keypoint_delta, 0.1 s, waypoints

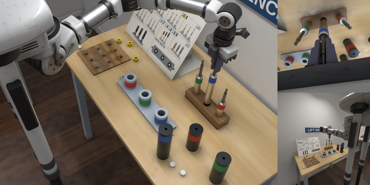R 283 826 846, 0 100 0, 55 0 -83, 11. Base. Camera 1074, 0 75 66, 100 0 0

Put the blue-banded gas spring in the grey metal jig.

R409467468507500491495500509 B501499500
